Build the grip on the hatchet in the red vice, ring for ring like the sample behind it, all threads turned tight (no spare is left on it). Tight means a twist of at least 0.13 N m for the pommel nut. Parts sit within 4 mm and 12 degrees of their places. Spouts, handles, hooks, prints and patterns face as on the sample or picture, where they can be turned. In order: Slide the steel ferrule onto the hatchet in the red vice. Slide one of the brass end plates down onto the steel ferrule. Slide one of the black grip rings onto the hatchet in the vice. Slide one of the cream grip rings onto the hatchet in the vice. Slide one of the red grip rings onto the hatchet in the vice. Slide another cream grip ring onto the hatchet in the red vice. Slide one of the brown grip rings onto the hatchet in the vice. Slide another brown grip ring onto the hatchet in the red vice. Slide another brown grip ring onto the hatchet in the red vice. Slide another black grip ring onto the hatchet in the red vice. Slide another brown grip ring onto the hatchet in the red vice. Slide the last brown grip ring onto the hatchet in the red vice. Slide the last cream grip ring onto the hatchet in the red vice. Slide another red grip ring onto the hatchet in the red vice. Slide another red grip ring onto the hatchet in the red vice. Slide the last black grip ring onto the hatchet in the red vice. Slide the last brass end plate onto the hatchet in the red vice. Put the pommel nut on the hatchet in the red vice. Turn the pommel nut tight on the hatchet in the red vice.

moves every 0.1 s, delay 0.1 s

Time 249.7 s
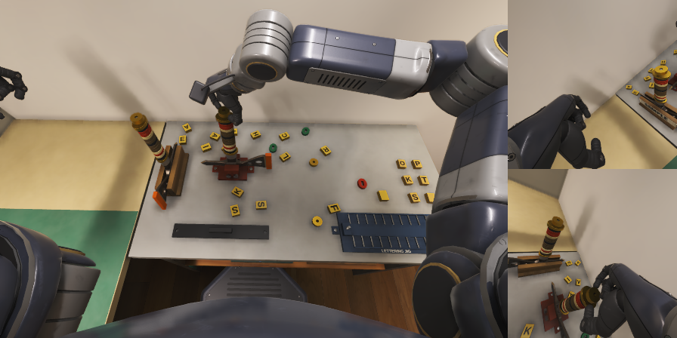C560 R486596339501600500429501571020t517522606i517571608m507544571r490541562l479539557e583549311 L380581330509600499480500402026t516481607i516425608m506456574r490460566l479461559e379579247 E501560

R500500500500457501500r500500502l500500502
R500499500500456500500r500500502
R500500499500455500500
R500500498500453500500r500499501e469512509
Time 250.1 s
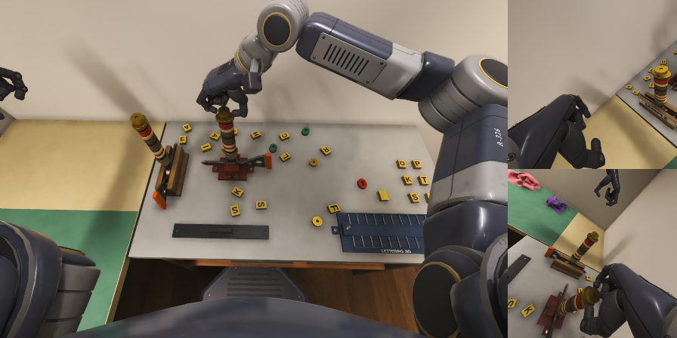C560 R485596340500600500401500513020t517522606i517571608m507543574r490541565l478539559e582559311 L379581330509600499480500402026t516481607i516425608m506456574r490460566l479461559e378579247 E501560

R500500498501451500500
R500500498501451500500e454493510
R500500498500456500500
R500498499500466501500e461489504
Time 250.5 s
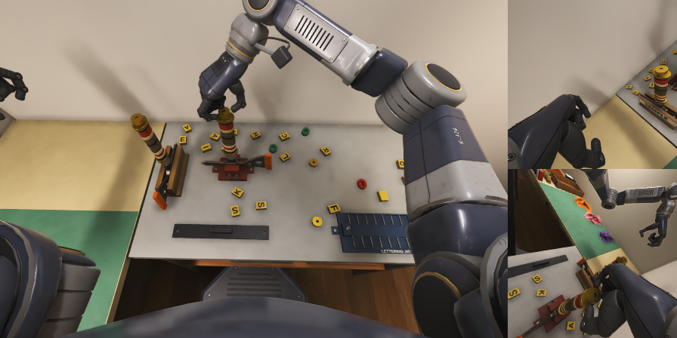C560 R485597339500600500417500444020t517522606i517571608m507543574r490540566l478539559e566561315 L380582330509600499480500402026t516481607i516425608m506456574r490460566l479461559e379579247 E501560

R501499498500477500500
R502499499501490500500
hold
hold
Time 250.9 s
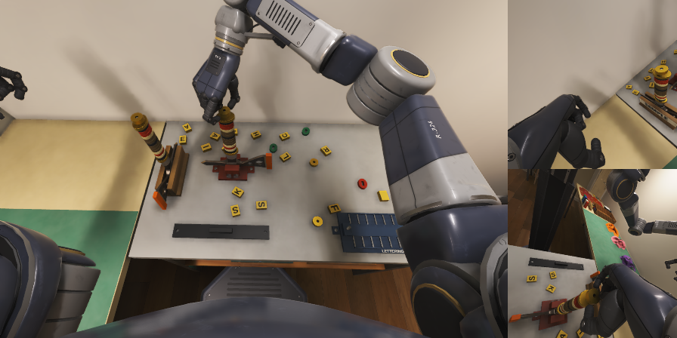C560 R485596339500600500442500418020t517522606i517571608m507543574r490540566l478539559e555558316 L380581330509600498480500402026t516481607i516425608m506456574r490460566l479461559e379579247 E501560

hold
Rt500505500i500495500
hold
Ri500495500
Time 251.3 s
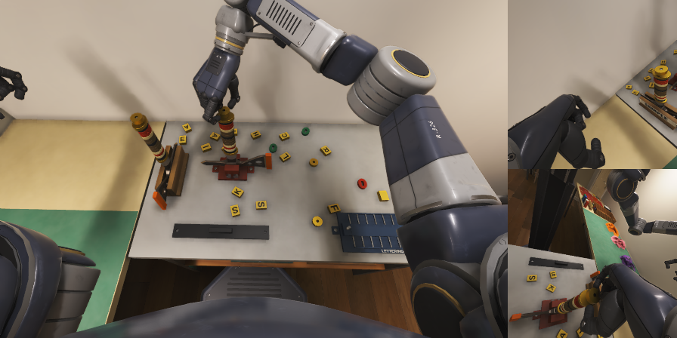C560 R485596339500600500442500418019t517523606i517570608m507543574r490540566l478539559e555558316 L380581330509600498480500402026t516481607i516425608m506456574r490460566l479461559e379579247 E501560

Rt500502500i500495500
Ri500495500
Ri500500499
Rt500500499i501497498
R502500499t500504498i501494497m500500497r500500497l501500498
Rt501506497i502492496
Rm500500497r500500497l501500497
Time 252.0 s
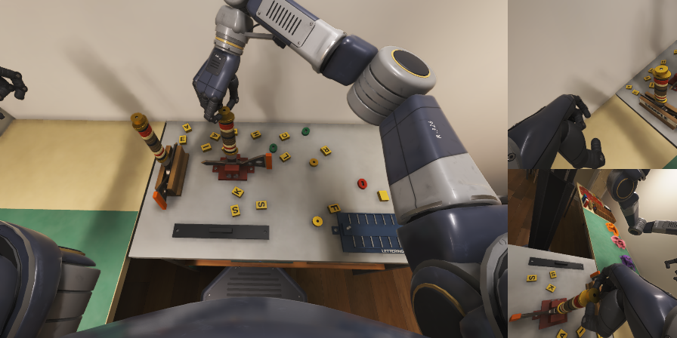C560 R485596339500600500442500418011t517528606i518564608m507544573r490540564l479539558e555558316 L380581330509600498480500402026t516481607i516425608m506456574r490460566l479461559e379579247 E501560

R502499499500504500500t501507498i502491497m500500497r500500497
R502499499500514500500i501491497m500500497r500500497l501500498
R503499499500528500500m500500497r500500497l500500498e531505498
R503499500500541500500m500500497r500500497l500500498
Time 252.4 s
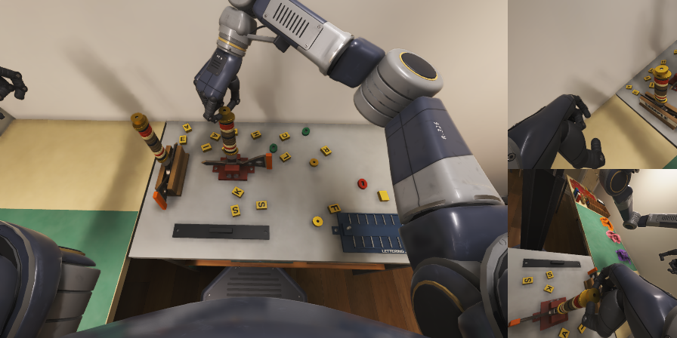C560 R485596339500600500430500428010t517529606i518564608m507544569r490540561l479539555e559559316 L380581330509600498480500402026t516481607i516425608m506456574r490460566l479461559e379579247 E501560

R503500500500548500500e546502492
R503500500500551500500m500500497r500501498l500501498
R503499499500550500500e537486489
R503499499501546501500
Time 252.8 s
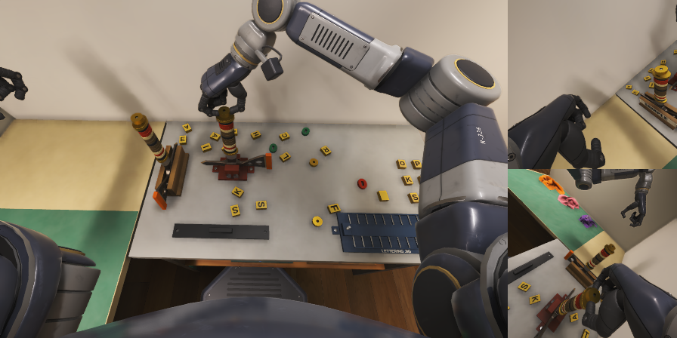C560 R485596340501600500400501492010t517529606i518564608m507544565r490540558l479540553e577559313 L380581330509600498480500402026t516481607i516425608m506456574r490460566l479461559e379579247 E501560

R503500499501543501500m500501498r499501498l500501498
R502500499500542501500e506468495
R502500498500542500500e495472499
R502500498500543500500r500502499e486495505
